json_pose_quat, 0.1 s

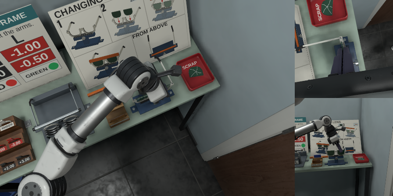R 768 -243 101, 6 -41 -91, -99 -12 -1, 1. Camera 505 -102 880, 30 -10 -95, -31 -95 1
{"arm": {"position": [0.768, -0.243, 0.101], "rotation": [0.138, 0.731, -0.648, 0.163], "gripper": 0.001}}

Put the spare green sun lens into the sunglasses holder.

{"arm": {"position": [0.768, -0.243, 0.097], "rotation": [0.138, 0.732, -0.648, 0.162], "gripper": 0.000}}
